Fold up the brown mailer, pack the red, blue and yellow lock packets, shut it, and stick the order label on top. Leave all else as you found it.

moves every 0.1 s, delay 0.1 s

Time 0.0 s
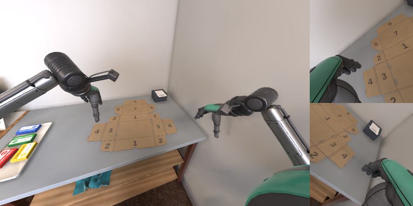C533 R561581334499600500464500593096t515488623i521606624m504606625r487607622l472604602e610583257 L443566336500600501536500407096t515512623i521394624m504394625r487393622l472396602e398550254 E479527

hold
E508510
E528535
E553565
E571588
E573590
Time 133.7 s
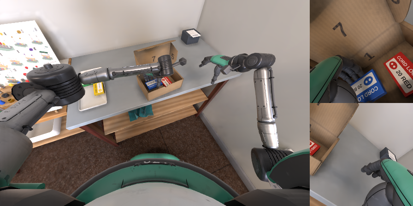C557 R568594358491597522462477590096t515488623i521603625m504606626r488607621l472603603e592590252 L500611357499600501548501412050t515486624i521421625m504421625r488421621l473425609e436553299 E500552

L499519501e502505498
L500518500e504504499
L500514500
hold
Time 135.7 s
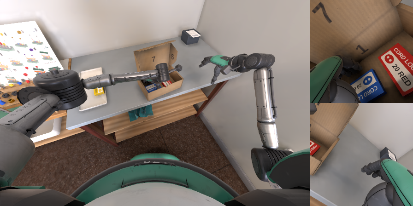C557 R568594358491597522462477590096t515488623i521603625m504606626r488607621l472603603e592590252 L499620358500600500548500412096t515509624i522400626m504397626r487398622l473400605e436556298 E500552

hold
hold
hold
L500492500
L500480500
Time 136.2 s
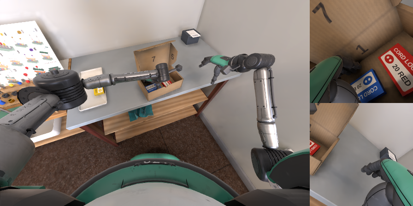C557 R568594358491597522462477590096t515488623i521603625m504606626r488607621l472603603e592590252 L499620358500600500548500412096t515510624i522396625m504396626r487395622l472397603e436556298 E500552

L499468501501500501500
L499461500
L505459495504501502500e498482506
L512461487509503504500
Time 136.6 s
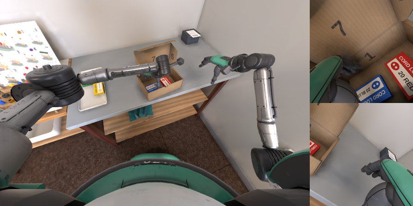C557 R568594358491597522462477590096t515488623i521603625m504606626r488607621l472603603e592590252 L499607358499600501548502412096t515510624i522396625m504396626r487395622l472397603e434550300 E500552

L514468476514506507500
L509478464517508508500
L491489459514508507500
L465496462507505504500e461496491
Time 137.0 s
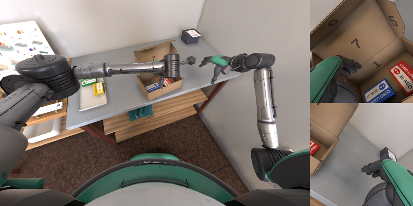C557 R568594358491597522462477590096t515488623i521603625m504606626r488607621l472603603e592590252 L503595347491597522539524411096t515510624i522396625m504396626r487395622l472397603e431547300 E500552

L447500467502503501500e445494484
L440501469500502500500e439493477
L439503472498502500500e438493470
L437502480e437489462
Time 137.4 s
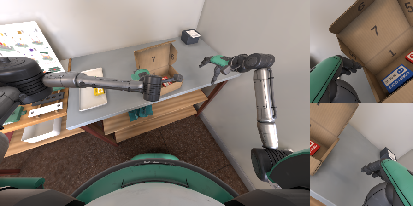C557 R568594358491597522462477590096t515488623i521603625m504606626r488607621l472603603e592590252 L486595335490596527534528410096t515510624i522396625m504396626r487395622l472397603e415546294 E500552

L436503494495501500500e440486455
L436504510492499500500e450483455
L438505523489498500500e464484461
L441504531488498500500e474486468
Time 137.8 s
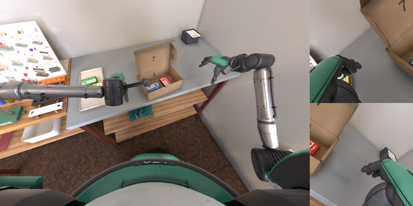C557 R568594358491597522462477590096t515488623i521603625m504606626r488607621l472603603e592590253 L460596332491597521533523408096t515510624i522396625m504396626r487395622l472397603e391540278 E500552

L443504535489498500500e482489476
L443504536489498499500e489492483
L446508533490498499500e494495490
L451512530493498500500e498497497
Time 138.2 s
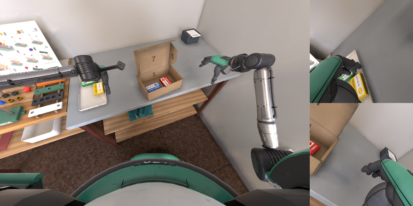C557 R568594358491597522462477590096t515488623i521603625m504606626r488607621l472603603e592590252 L436598344491600504536507407096t515510624i522396625m504396626r487395622l472397603e383535267 E500552

L460518523496499500500
L472519517
L483516510
L493508504500500501500
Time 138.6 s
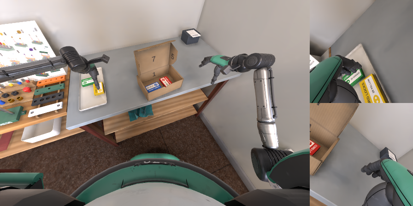C557 R568594358491597522462477590096t515488623i521603625m504606626r488607621l472603603e592590252 L418605355492600497537500407096t515510624i522396625m504396626r487395622l472397603e382536266 E500552

hold
hold
hold
L501510499500500502500
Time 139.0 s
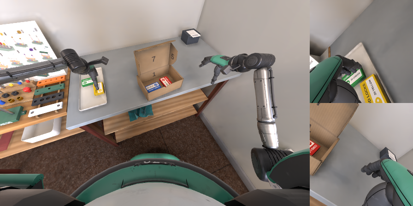C557 R568594358491597522462477590096t515488623i521603625m504606626r488607621l472603603e592590252 L417606355492600497537500407096t515510624i522396625m504396626r487395622l472397603e382536266 E500552

L501519499499500504500
L501522499499499504500
L501517500499499502500
L501514500
